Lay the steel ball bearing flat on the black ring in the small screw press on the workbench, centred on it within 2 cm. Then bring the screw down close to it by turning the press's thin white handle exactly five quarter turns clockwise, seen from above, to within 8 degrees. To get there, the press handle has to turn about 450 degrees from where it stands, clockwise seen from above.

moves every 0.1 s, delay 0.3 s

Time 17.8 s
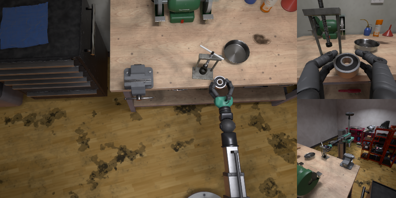C574 R589799356498514599600500502043t518471647i518529647m482539648r482461648e591790270

R471500507499504500500
R476500505500504500500
R483500503500503500500
R490500502
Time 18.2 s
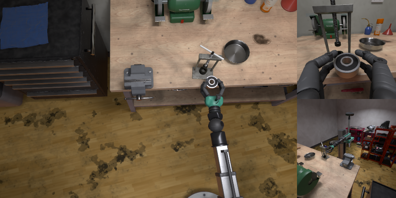C574 R578800357503515599600500496043t518471647i518529647m482539648r482461648e579790272

R495500501
hold
hold
R501500507
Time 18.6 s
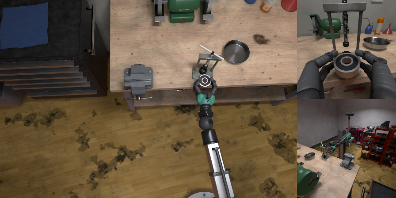C574 R570800359508516598600500492043t518471647i518529647m482539648r482461648e569790274

R502500514
R502500519
R502499521
R502499521
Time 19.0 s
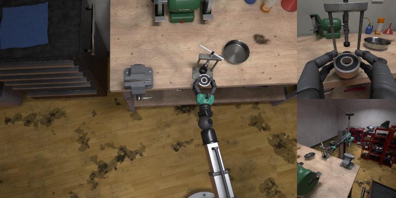C574 R569800360508516598600500492043t518471647i518529647m482539648r482461648e569790275

R502499518
R501499514
R501500512t500493500i500507500m500459486r500540486
R500501507t500485500i500515500m500467490r500533490
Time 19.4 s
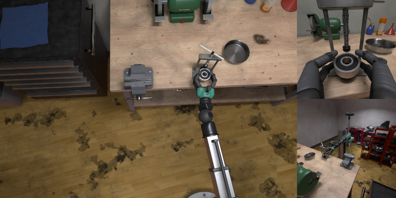C574 R571800370508516598600500492043t518471647i518529647m482539648r482461648e570790286

R500503502499500500500t500478500i500522500m500475494r500524494
Rt500474500i500526500m500485499r500513499
Rt500477499i500525499m500496503r500502503
Rt500485499m500501503r500497503
